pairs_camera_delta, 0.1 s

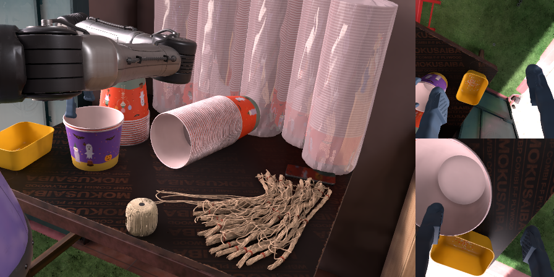R -345 -92 1187, -7 87 48, -19 47 -86, 100. L -579 -238 903, -8 90 42, -94 7 -33, 100. Camera 659, 8 -90 -42

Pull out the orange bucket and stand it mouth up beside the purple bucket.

R: position x=-1 y=+8 z=+3 rotation rx=+0.0 ry=+0.0 rz=+0.1 grip=-28 | L: position x=+0 y=+0 z=+0
